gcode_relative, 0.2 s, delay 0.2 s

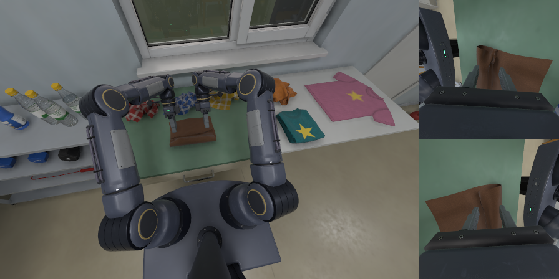R 479 -73 822, -60 0 -80, -80 0 60, 45. L 479 96 823, -60 0 -80, 80 0 -60, 44. Base. Head -10 60. Camera 40 -12 1432, 49 -9 -87, -18 -98 0

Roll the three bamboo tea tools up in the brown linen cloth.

T1 G91 G1 X-8.7 Y5.4 Z2.8 A0.0 B-6.8 C0.0 S57.0
T2 G91 G1 X-8.3 Y-4.7 Z2.6 A-0.2 B-6.5 C0.0 S57.2
